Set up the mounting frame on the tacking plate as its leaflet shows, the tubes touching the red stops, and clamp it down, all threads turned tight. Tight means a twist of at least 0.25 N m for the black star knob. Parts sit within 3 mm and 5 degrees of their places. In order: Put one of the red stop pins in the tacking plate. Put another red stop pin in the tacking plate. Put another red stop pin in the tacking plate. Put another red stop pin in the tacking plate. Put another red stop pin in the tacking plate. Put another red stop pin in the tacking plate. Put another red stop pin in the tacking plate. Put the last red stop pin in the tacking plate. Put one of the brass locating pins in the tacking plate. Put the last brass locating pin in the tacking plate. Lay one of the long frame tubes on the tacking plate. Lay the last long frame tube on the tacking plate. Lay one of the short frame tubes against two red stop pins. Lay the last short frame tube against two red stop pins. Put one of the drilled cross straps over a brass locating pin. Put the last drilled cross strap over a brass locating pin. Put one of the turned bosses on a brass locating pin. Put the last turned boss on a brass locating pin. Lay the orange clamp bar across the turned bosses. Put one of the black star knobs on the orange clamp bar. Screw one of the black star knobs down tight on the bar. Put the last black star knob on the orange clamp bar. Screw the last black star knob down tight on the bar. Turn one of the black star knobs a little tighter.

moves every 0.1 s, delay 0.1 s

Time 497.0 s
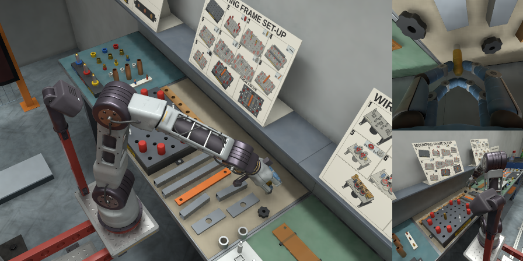C547 R567770443555581522464500593012t518487646i518515646m482505643r482495642e445687446

R495454504
R483456511
R471467519
R461480526
R457491530
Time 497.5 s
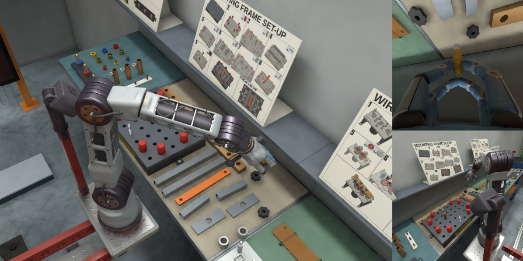C547 R558750449555580521464500593012t518487646i518515646m482505643r482495642e433686449

R455497531
R454498531500500500500t501524488i499465480m500476486r500524486
R454497531
R454497531
R454497531
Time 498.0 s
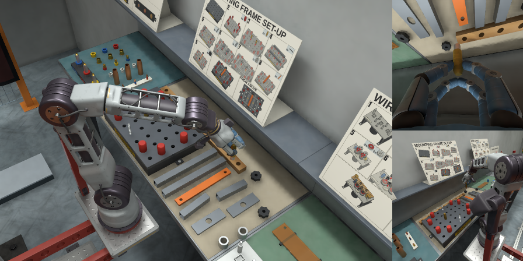C547 R534748465556580521464500593012t519487646i518515646m482505643r482495643e407688450

R454497531i499466481m500477486r500523486
R455497531t499523488i499466481r500522486
R455498531i499466482m500478487r500522487
R456498530
R456498530i499467482
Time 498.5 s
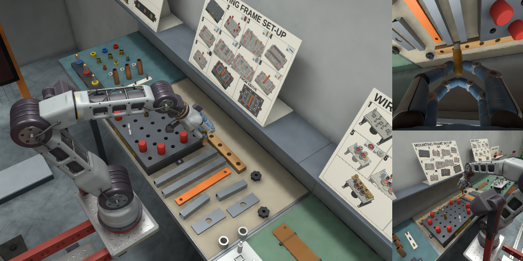C547 R509747482556580521464500593012t518487646i518515646m482505643r482495643e387695436

R459497529
R461497527
R463498526
R463498525
R464498525
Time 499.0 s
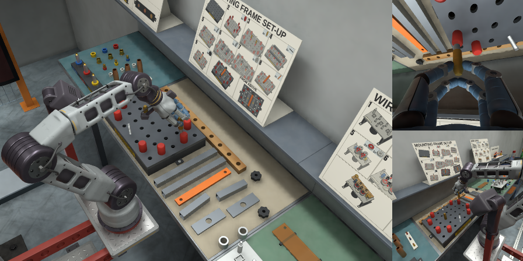C547 R488746496556580521464500593012t518487646i518515646m482505643r482495643e392700410

R463501526
R464506526
R471514521
R480521514
R489525507
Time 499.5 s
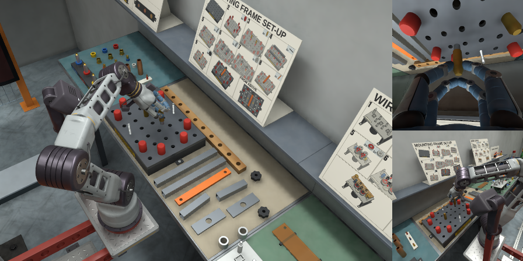C547 R470750507556580522464500593012t518487646i518515646m482505643r482495643e417699400

R494525504
R498516502
R499506500
Rt500522489i499467482r500521487
Ri499467482
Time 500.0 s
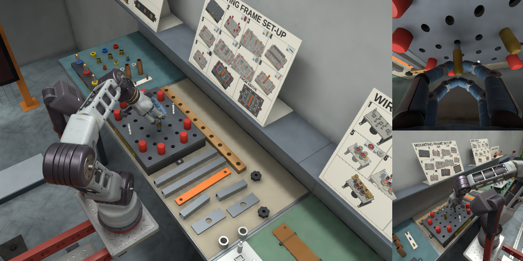C547 R468758509555581522464500593012t518487646i518515646m482505643r482495643e421698402

Ri499467482
R499499499502500501500i499467482
R499500498504500501500i499467482
R499502498i498467482
R500505500i498467482
R500507501i498467482
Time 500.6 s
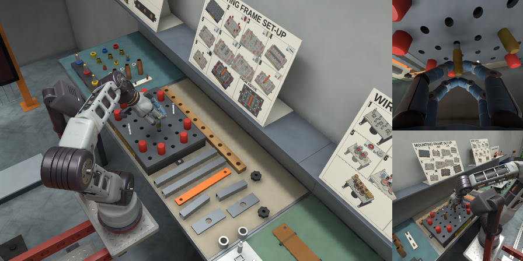C547 R467758508554580524464496593012t518487646i518515646m482505643r482495643e420699399

R500508500i498467482
R500510499i498467482
R500512499i498467482
R500510500i498467482
R500506500i498467482
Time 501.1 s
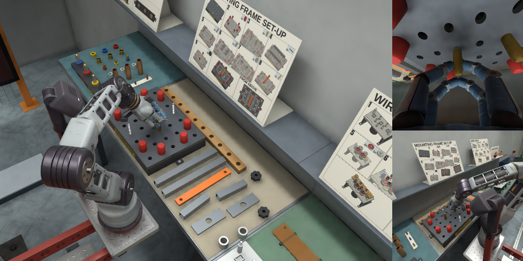C547 R467763508554580525464496593012t518487646i518515646m482505643r482495643e420698400

Ri498467482
Ri498467482
Ri498467482
Ri498467482
R500500500t500517492i498474488m500483491r500517491
Rt500506498i499491497m500494498r500506498
Rt500499500i500500501m500500501r500499500
Ri500501500m500500499
Rt500500499m500500499r500500499
Rt500500499i500500499m500501499r500500499
Rt500498500i500502500m500503500r500498500
Rt500493500i500506499m500509501r500491501
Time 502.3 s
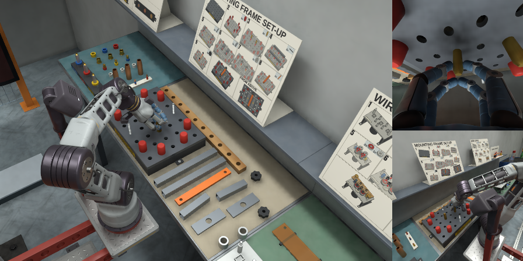C547 R467765508554580525464496593017t518484646i518518647m482507643r482493643e420698400

Rt500492500i500507499m500512502r500488502
Rt500495500i500504500m500511503r500489503
Rt500499500i500501500m500507502r500492502
Rm500504501
R500499500i500499500
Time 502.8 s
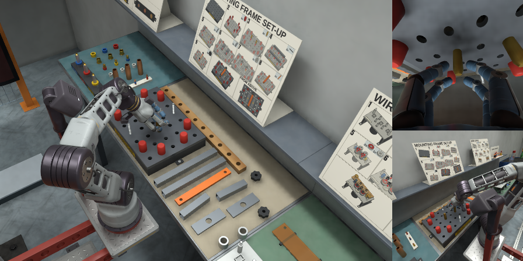C547 R467765508554580524464496593031t518477646i518524646m482520646r482480646e420698400

R500490500
R500480499
R503472495500500501500r500499500
R508470489499500502500m500501500
R513481481496498505500
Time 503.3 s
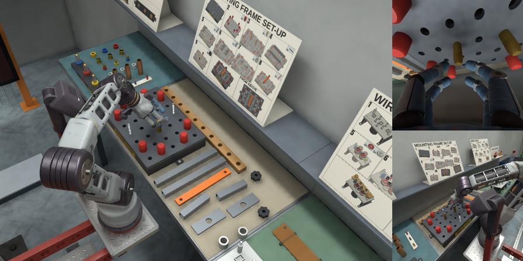C547 R468758507554581525464496593029t518477646i518523646m482522646r482478646e419699399

R516496476494497508500
R519504473493496510500t500499500r500499500
R519509472493496510500
R520513471494496509500
R521515470494496509500
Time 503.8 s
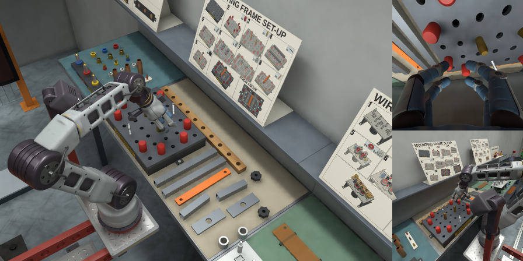C547 R476755495540590519459499591030t518477646i518523646m482523646r482477646e396700406

R522515469493496510500
R523516467493495511500i500501500m500501500r500499500
R525517464493495511500
R526518462493495512500t500499500m500501500
R527519461492494513500i500501500
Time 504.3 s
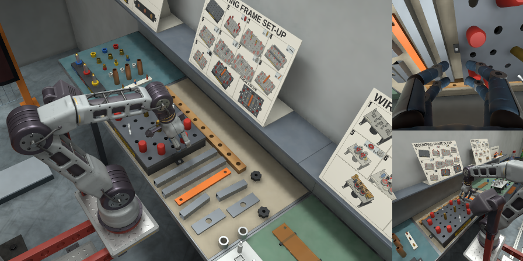C547 R488764478522597511451501587031t518477646i518523646m482523646r482476646e388695433

R525518464493494512500
R521516470494495510500
R515515479495497507500
R509516488
R504514494498499501500
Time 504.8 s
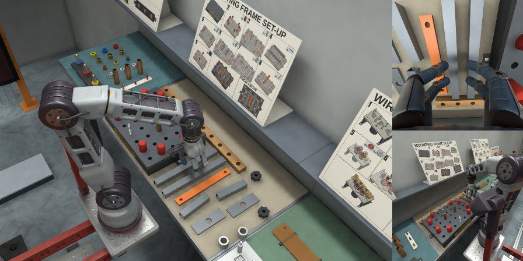C547 R500773461501600502444499583033t518476646i518524646m482524646r482476646e408688447

R501508498
hold
hold
R501509500
R501517500500500499500
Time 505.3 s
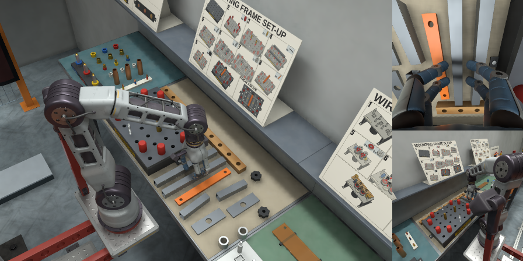C547 R501777459500600500443500582033t518476646i518524646m482524646r482476646e410687448

R500519500
R500515501
R500509501
hold
hold
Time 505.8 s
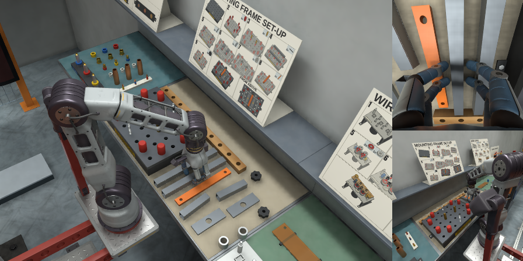C547 R501784460501600500443500582033t518476646i518524646m482524646r482476646e413687448

Rt500501500i500499500m500499500r500501500
Rt500505500i500495500m500495500r500505500
hold
Rt500505500i500495500m500495500r500505500
Rt500502500i500495500m500495500r500505500
Rt500499500i500495500m500495500r500499500
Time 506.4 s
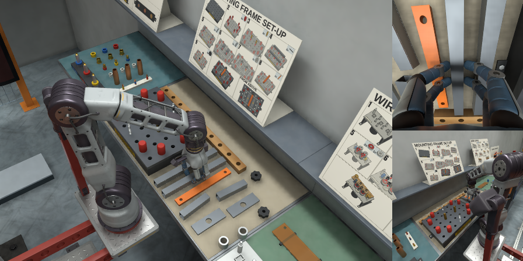C547 R501784459501600500443500582023t518480647i518519647m482519647r482480647e413687448

Rt500506498i500493498m500493498r500508498
Rt500519492i500476489m500476489r500525489
Rt500530485i500463478m500462477r500540477
Rt500532482i500459473m500458472r500543472
Rt500531483m500459473r500542473
Rt500530484r500541474
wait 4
R501499500
hold
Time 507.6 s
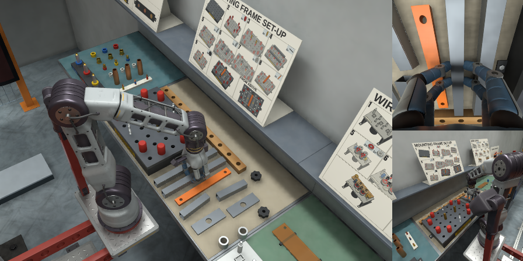C547 R501784459501600500443500582018t518483646i518517646m482517646r482483646e413687448

hold
hold
R500487500
R500474500
R500460500
R499452502
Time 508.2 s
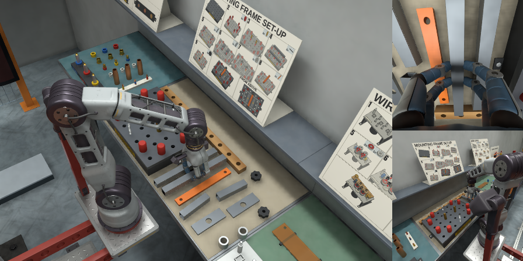C547 R501779459501600500443500582018t518483646i518517646m482517646r482483646e411687448

R497454507500499500500
R495465512500497500500
R494476516500491500500
R492484519500484501500
R491491523500481501500
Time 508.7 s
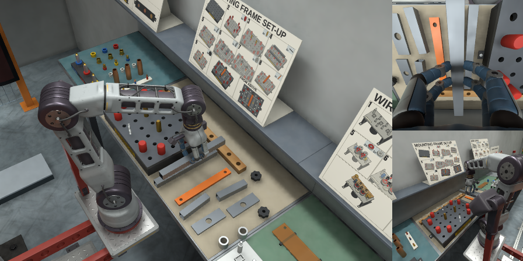C547 R499760464502600500438501579018t518483646i518517646m482517646r482483646e405688446

R490494526500480500500
R489495528500481500500
R488496529500481500500
R488497529501481500500
R488497529501480500500
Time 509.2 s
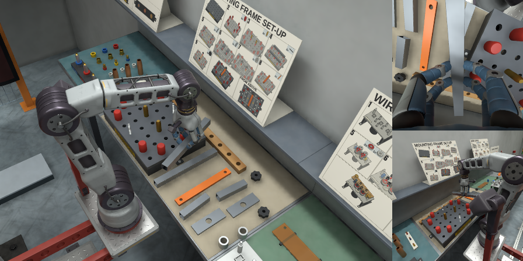C547 R493757478501600500415501552018t518483646i518517646m482517646r482483646e406688441

R489496529501480501500
R489496529500481501500
R488497529500481500500
R488497530501481500500
R489497530501481500500
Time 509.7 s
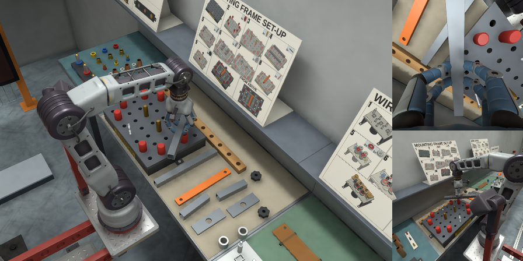C547 R487755493501600500402501519018t518483646i518517646m482517646r482483646e410688437

R489496529500481501500
R488496529500481501500
R488497529501481500500
R489497529501481500500
R489496529501481500500
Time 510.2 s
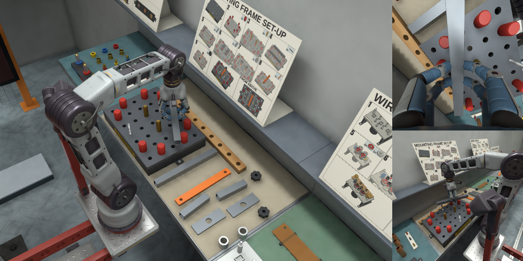C547 R480754509501600500401501483018t518483646i518517646m482517646r482483646e417687438

R489497530500481500500
R488497528500481500500
R490501525500482501500
R492505520501484501500
R495513514501490500500
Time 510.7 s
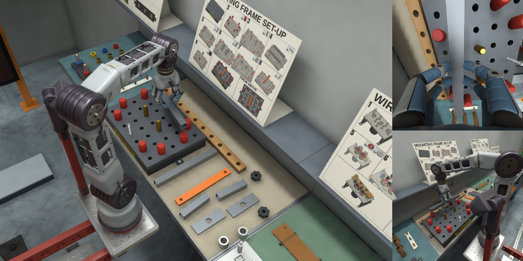C547 R474753524501600500413501451018t518483646i518517646m482517646r482483646e423686444

R496517507
R498512503
hold
hold
hold
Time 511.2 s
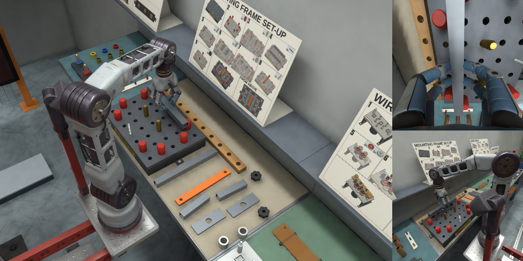C547 R472759528500600501418501443018t518483646i518517646m482517646r482483646e425686446

R501507500499500501500
R501516501499500502500
R500522501
R500522500
R500517500
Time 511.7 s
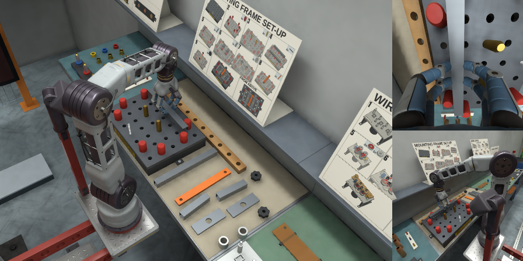C547 R472767528499600500418499443018t518483646i518517646m482517646r482483646e426686448

R501511500
R502505501
R503501502
hold
R501499501
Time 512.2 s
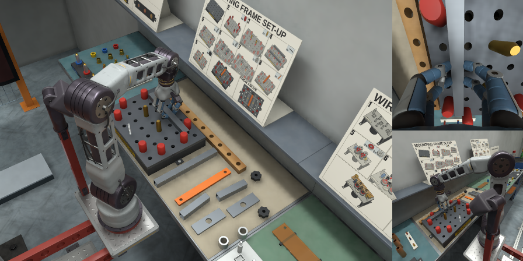C547 R473771529499600500418499443018t518483646i518517646m482517646r482483646e427686449

hold
R501499501500500500500
R501500501t500522490i500467482m500466482r500532483
Rt500508497i500487496m500487496r500512496
Rt500499500i500500501m500500501r500500501
Ri500500499m500500499r500499500
Rt500499500i500500499m500499499
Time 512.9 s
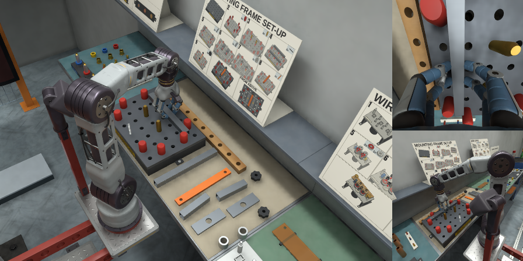C547 R473771529498600500418499443021t518482646i518519647m482519647r482482646e427686450

Rt500499500m500499499r500499499
Rt500497500i500501500m500501500r500497500
Rt500495500i500504500m500504500r500495500
Ri500505500m500505500r500495501
Rt500497501
R500498500i500502500m500502500
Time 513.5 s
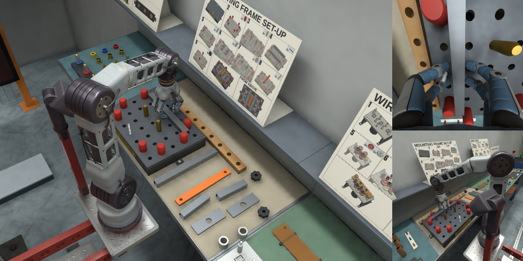C547 R473771529499600500418499443031t518477646i518523646m482524647r482477646e427686450

R500488499r500499500
R500476499m500499500r500499500
R500464498
R501459496
R503466491500503500500
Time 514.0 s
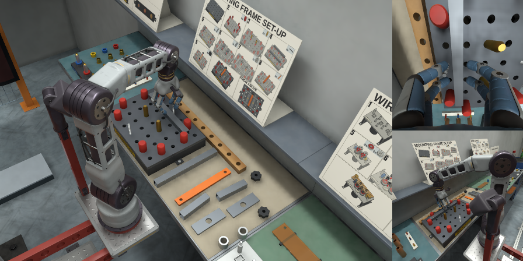C547 R473762529499600500418499443034t518475647i518525646m482525647r482475647e426686448

R505479487500508500500
R506489483499514500500
R506495482499518500500i500499500
R506500479500519500500
R507504477500519500500
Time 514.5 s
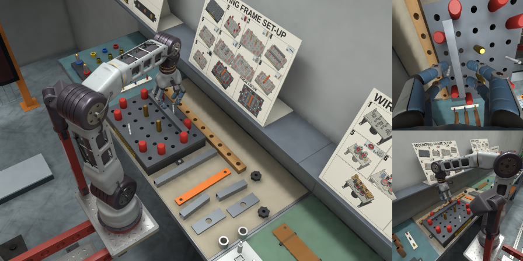C547 R476751521499600500409499459034t518475647i518525646m482525647r482475647e423686443

R508506475499520500500
R508506475499520499500r500501500
R508506474499520499500
R508506474500520499500
R508507475500520500500
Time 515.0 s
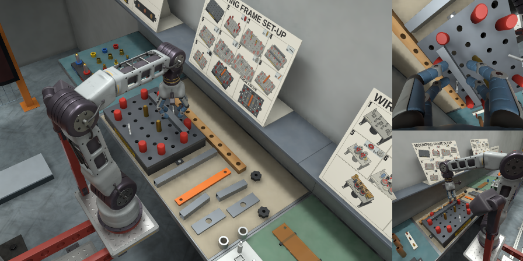C547 R480754508499600500400499494033t518475647i518524646m482525647r482476647e417687438

R508506475499519500500t500501500
R508506475499519500500i500499500m500499500
R508506474500520499500
R508506474500520499500
R508507475499520499500
